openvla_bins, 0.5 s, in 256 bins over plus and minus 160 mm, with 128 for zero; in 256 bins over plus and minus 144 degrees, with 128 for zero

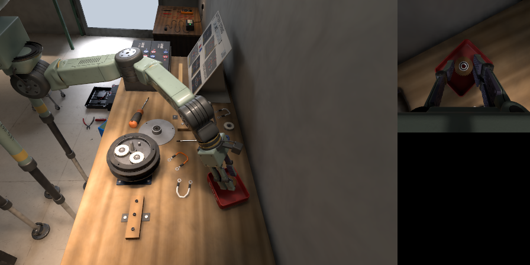R 93 140 660, 41 76 50, -42 64 -64, 41. Camera 636, 7 -68 -73

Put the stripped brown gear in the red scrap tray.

127 145 145 128 128 128 66
